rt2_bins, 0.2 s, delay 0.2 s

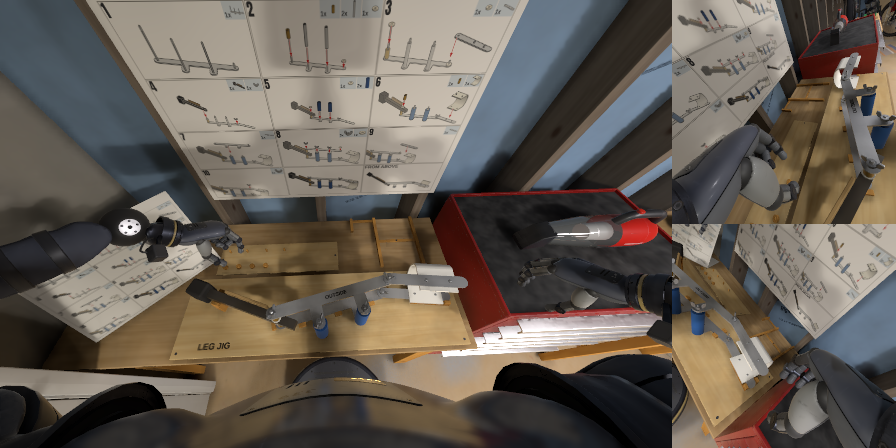R 273 -452 291, -1 9 -100, 90 43 3, 48, tips 14 15 124, 21 78 125, 4 78 125, -13 79 122, -28 81 109. L 420 261 249, -16 -21 -96, -70 72 -4, 21, tips 15 -22 124, 15 -72 125, 6 -43 74, -10 -40 66, -21 -39 60. Base. Camera 124 -3 776, 59 -3 -80, -4 -100 0

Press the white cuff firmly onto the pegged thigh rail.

1 128 128 128 128 128 128 126 128 128 128 128 128 128 128 128 128 128 128 128 128 128 128 128 128 128 128 128 128 200 128 128 128 128 128 128 128 128 128 128 128 128 128 128 128 128 128 128
